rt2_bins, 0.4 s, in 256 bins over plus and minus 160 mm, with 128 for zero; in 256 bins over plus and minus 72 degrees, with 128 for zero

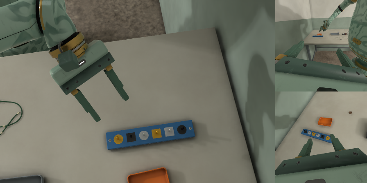R 300 -577 119, 30 -72 -62, -93 -38 0, 60. L 358 108 234, -7 -99 -8, -96 9 -26, 110. Camera 325 -744 658, 7 31 -95, 96 -27 -2

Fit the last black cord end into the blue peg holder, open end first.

1 128 128 128 128 128 128 116 128 128 128 128 128 128 0
